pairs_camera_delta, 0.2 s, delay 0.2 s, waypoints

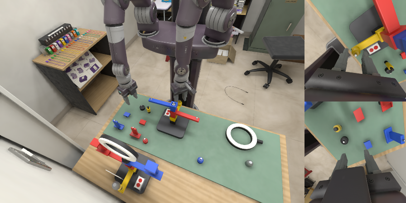R -121 -13 835, 10 61 79, -67 63 -40, 50. L 158 -12 812, 12 65 75, -93 33 -14, 39. Base. Camera 765, -11 -62 -78

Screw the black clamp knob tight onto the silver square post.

R: position x=+47 y=+24 z=+60 rotation rx=-2.8 ry=-15.6 rz=-20.5 | L: position x=+67 y=+8 z=-38 rotation rx=-1.6 ry=-8.8 rz=-14.1 grip=+5 | base forward=+0 left=+0 turn_left=+0.0
